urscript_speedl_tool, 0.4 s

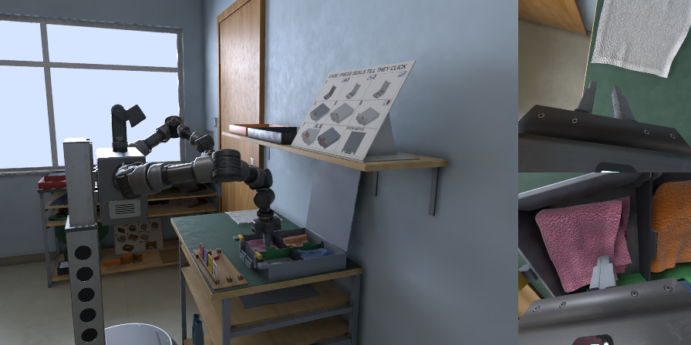R 39 565 1461, 7 100 2, 93 -7 36, 0. L -214 469 2022, 24 97 5, 35 -3 -94, 30. Base. Camera 1381, 0 17 99, 100 -1 0

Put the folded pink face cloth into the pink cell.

speedl(in_tool([0.003, 0.008, 0.002, 0.00, 0.00, 0.00]), a=5) # right
rq_move(253) # right
speedl(in_tool([0.000, 0.000, 0.000, 0.00, 0.00, 0.00]), a=5) # left
rq_move(187) # left
set_base([0.000, 0.000, 0.000])
